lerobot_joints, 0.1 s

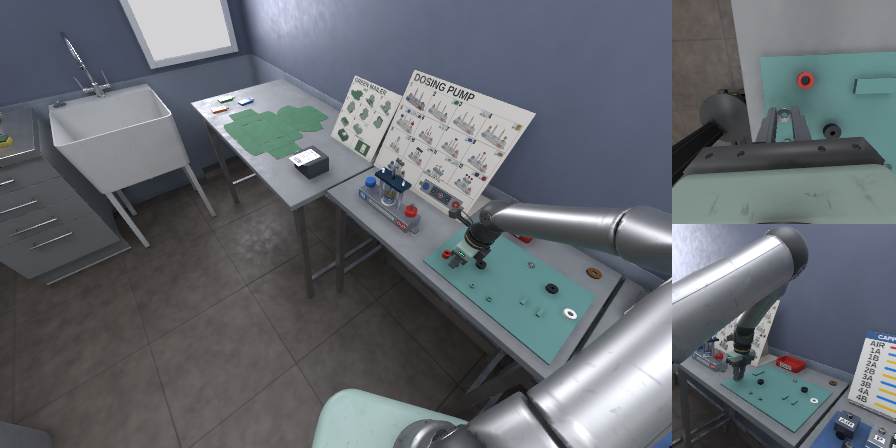R joints 50 53 54 107 -52 44 -25, 550 -66 49, 8 11 -99, 82 -57 0, 20. Torso joints 577. Base. Camera 9 169 730, 65 17 -74, 25 -97 0
{"j1.pos": 50.2, "j2.pos": 53.4, "j3.pos": 54.4, "j4.pos": 107.2, "j5.pos": -52.4, "j6.pos": 44.0, "j7.pos": -25.2, "grip.pos": 18, "t1.pos": 577.3, "forward.pos": 0.0, "left.pos": 0.0, "turn_left.pos": 0.0}

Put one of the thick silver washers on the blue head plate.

{"j1.pos": 46.1, "j2.pos": 51.7, "j3.pos": 56.2, "j4.pos": 102.2, "j5.pos": -48.8, "j6.pos": 48.5, "j7.pos": -19.2, "grip.pos": 15, "t1.pos": 576.8, "forward.pos": 0.0, "left.pos": 0.1, "turn_left.pos": 0.0}
